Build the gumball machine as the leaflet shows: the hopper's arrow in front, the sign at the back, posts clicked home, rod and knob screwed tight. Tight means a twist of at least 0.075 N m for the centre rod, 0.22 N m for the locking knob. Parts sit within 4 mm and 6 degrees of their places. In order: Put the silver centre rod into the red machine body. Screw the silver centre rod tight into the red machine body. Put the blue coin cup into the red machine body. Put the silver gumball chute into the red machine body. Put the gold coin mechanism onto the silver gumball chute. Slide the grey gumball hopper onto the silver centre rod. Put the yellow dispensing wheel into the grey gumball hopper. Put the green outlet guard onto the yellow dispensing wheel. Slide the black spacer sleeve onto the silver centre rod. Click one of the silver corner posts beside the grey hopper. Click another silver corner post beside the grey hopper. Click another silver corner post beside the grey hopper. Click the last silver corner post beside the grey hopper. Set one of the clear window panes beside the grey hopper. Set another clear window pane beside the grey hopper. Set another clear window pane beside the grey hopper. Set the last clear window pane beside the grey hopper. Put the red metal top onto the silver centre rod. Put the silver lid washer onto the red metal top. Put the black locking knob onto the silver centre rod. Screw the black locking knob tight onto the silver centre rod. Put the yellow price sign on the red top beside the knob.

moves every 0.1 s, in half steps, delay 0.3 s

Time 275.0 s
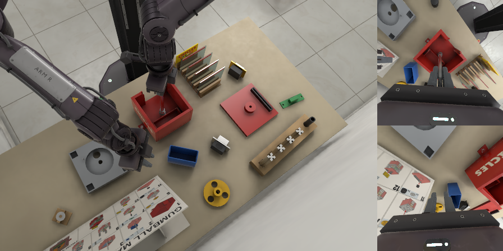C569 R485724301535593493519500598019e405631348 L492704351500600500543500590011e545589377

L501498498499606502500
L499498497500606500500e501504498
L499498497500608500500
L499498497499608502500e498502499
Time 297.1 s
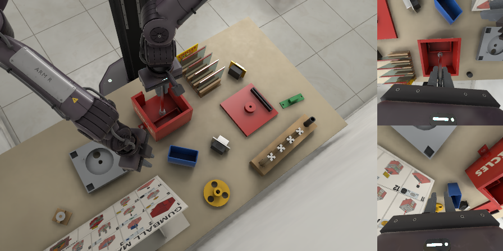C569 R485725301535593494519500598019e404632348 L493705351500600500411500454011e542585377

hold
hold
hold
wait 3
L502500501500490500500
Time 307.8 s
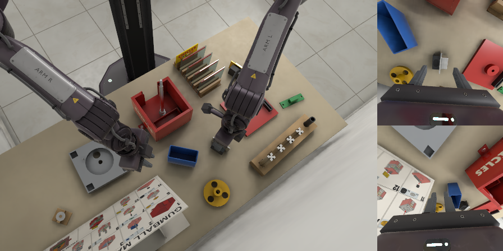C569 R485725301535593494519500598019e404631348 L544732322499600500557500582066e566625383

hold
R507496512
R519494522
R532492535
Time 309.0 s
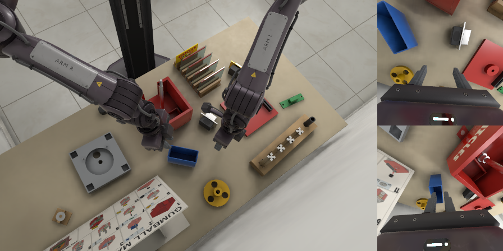C569 R500724316535593493519500598019e410634348 L544732322500600499557501582066e566625384

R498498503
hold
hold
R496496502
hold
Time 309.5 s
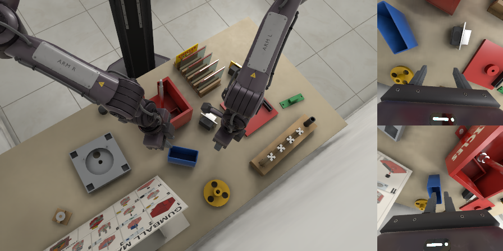C569 R500725317535593494519500598019e410634348 L544732322500600500557501582066e566625384

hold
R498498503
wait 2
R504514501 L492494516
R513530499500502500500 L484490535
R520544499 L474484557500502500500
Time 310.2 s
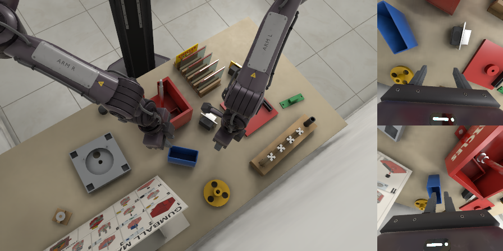C569 R500724317535593494519500598019e410634348 L544732322500600500557501582066e566625384

R522552500 L467480574
R516544501e540520512 L463484584500502500500
R509528501498500499495e532512507 L464492579
R501512498 L476510551
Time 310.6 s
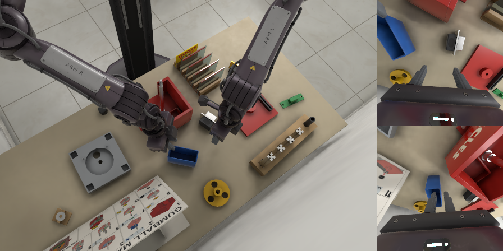C569 R504732316535593494519499598019e417639350 L540730331500600499558501582066e573623389

R497504501 L488526521
L497520505
R497498501500500500496
L499498502
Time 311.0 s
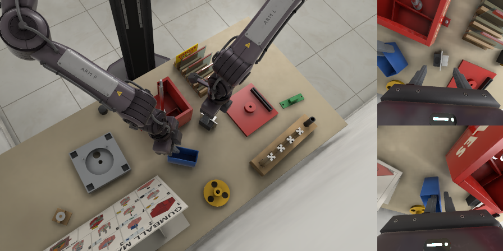C569 R506738316535593493519500598016e420641351 L534730345500600499558501581066e576624393

R498496503500500500497
R498498503
R498498503500500500497
hold
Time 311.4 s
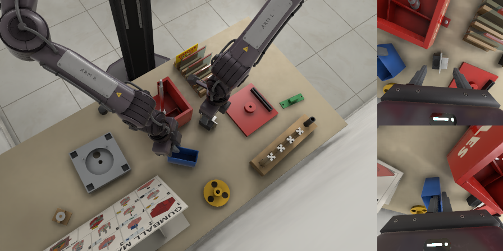C569 R506738316535593493519500598003e420641351 L534732345500600500558501581066e576625393

hold
R497498501500500500504 L497498501
hold
hold
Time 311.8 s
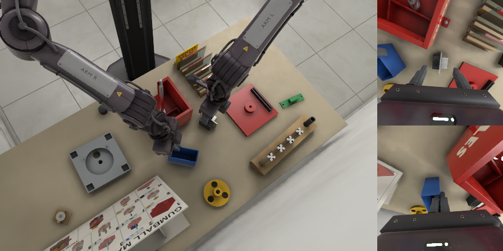C569 R506738316535593493519500598002e420641351 L534732345500600500558501581066e576625393

hold
hold
hold
hold
R498484503
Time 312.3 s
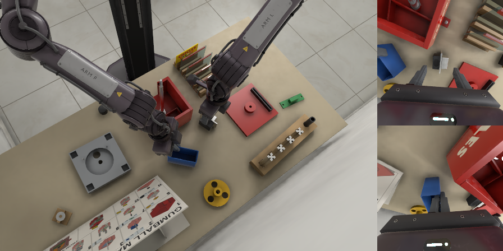C569 R506738316535593493519500598002e421641351 L534732344500600500558501581066e576625393

R498468503
R496444502500492500500
R492424504499482502500
R489416505501474503500
R485416504501468503500
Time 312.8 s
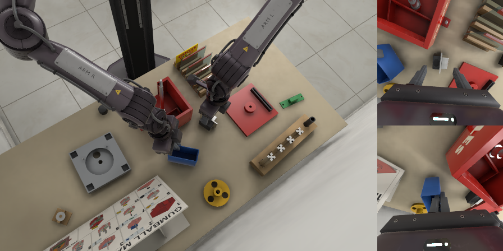C569 R506731316535593494517500599002e418637350 L534732344500600500558501581066e576625393

R477424506501466503500e492446490
R466434508501468503500e484450492
R449458512500468500500e466468494
R436478520500466500500e457476496 L496498502
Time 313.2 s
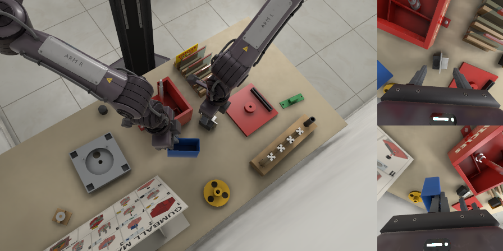C569 R503714317534594502494500600002e415626347 L534732344500600500558501581066e576625393

R436488534501468498500
R445492550501468498500
R465494568501468498500
R487492578501468498500
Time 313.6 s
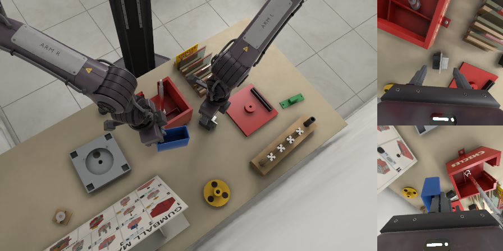C569 R491707321532594510470500595002e404619346 L534732344500600500558501581066e576625393

R509496583501470498500
R524502579501474498500
R521516552501484498500
R509526523
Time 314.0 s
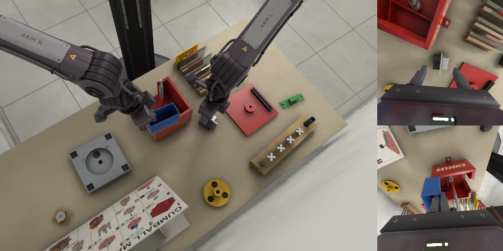C569 R487706337530594518448500585002e399619347 L533732345500600500558500581066e576625393

R500518507
hold
hold
hold
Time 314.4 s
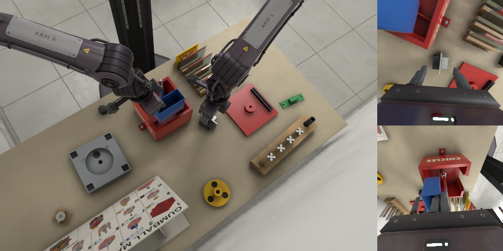C569 R490710344529593521442500581002e401621347 L534732344500600500558501581066e576625393

R501510503
R501522503500502500500
R499534502501502498500
R497544501e512520501
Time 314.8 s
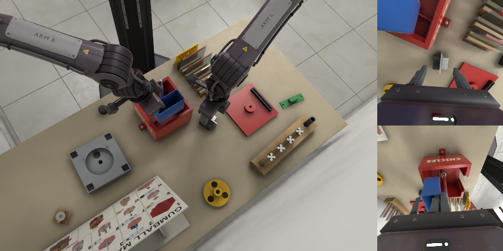C569 R490711344529593521442500581002e401622347 L534732345500600500558501581066e576625393

R498554499e519524501
R501556498
R500546500 L499498502
R497532501
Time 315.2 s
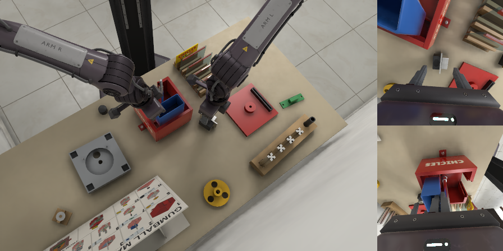C569 R491721343530593521442500582002e404626347 L534732344500600500558501581066e576625393

R496516502
hold
R499498502
hold
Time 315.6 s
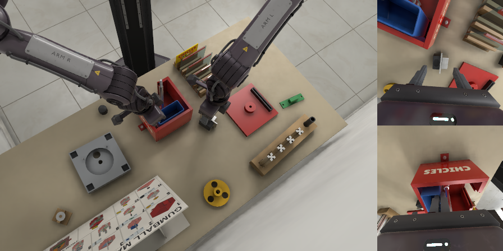C569 R491729343530593521442500582002e405631348 L534732344500600500558501581066e576625393

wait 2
R499500502
R499504502
R498508503
R496506502
hold
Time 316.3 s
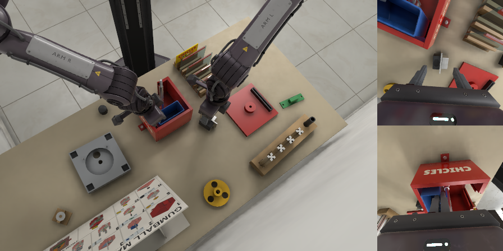C569 R491730343530593521442500582002e406631348 L534732344500600500558501581066e576625393

hold
hold
R499508502
R499518502
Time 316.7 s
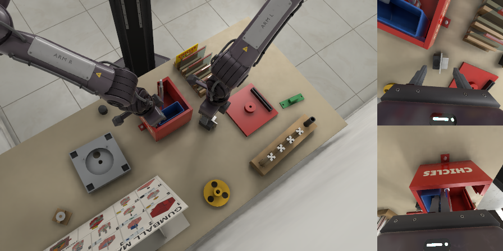C569 R491731343530593521442500582002e406632348 L534732344500600500558501581066e576625393

R498518503
R497512501
R499506502
hold
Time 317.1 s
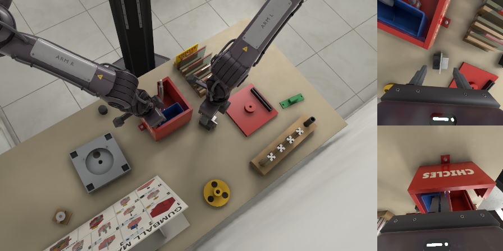C569 R491734343530593521442500582002e407634348 L534732344500600500558501581066e576625393

hold
hold
R498500503501500498510
hold
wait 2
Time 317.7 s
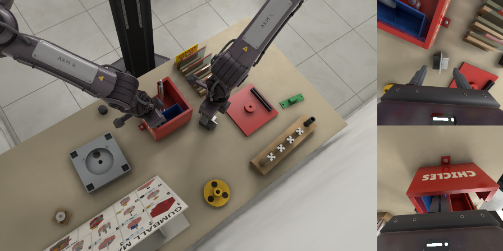C569 R491735343530593521442500582002e407634348 L534732344500600500558501581066e576625393

hold
hold
hold
hold
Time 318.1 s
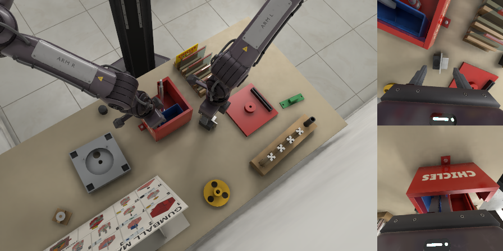C569 R491735343530593521442500582012e407634348 L534732344500600500558501581066e576625393

R497484501 L498516503500502500500
R496470499500500500540 L498538503
R488458499499500502540 L499554504
R477448499498500503540 L499560502
R454440493493500510540e473452494 L497550501
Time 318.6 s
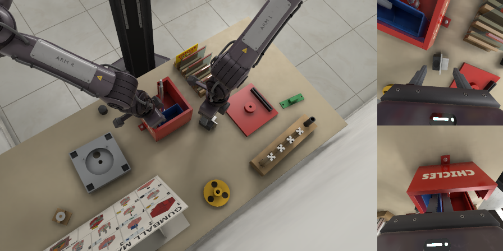C569 R491732343530593521442500582012e406633348 L534736345500600500559500581066e575627392

R428438488489500517540e464440496 L497534501500502500460e481514485
R416436485487500520529 L499514502500502500460e488504489
R413438483486500522500 L499500502498500499460
R412440484486498522500
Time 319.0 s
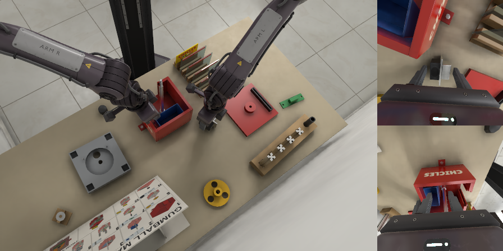C569 R481720341524596516443500582052e399623347 L534748345500600500559500581066e572632390

R412442484486500522500 L499498502500500500460
R415446484487500520500e465452513 L500498500500500500490
R421456486489500517500e476442515 L499498502500500500490
R448486492e486466510 L499498502500500500490
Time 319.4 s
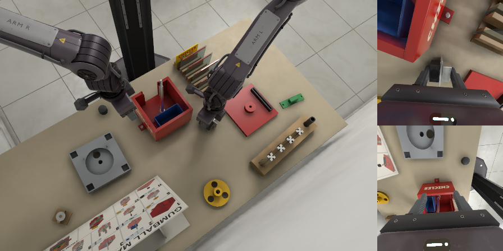C569 R462706337508600505442501582070e389611349 L534748345500600500559500580049e571632390

R478514497e499498502
R492518502
hold
hold
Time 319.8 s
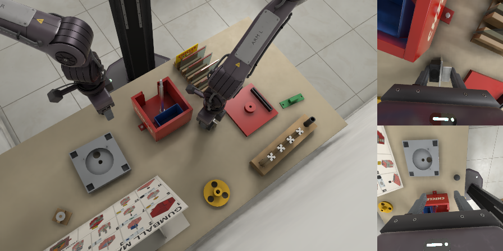C569 R451703335501600500443500582070e384604351 L534748345500600500559500580049e572633390

hold
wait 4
R502500501
hold
hold
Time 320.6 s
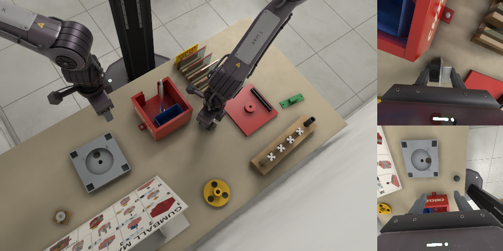C569 R451704335501600500442500582070e384604351 L534748345500600500559500580049e572633390

hold
L499484502
L499464502500498500500
L497438505500484500500
L493418514500470500500
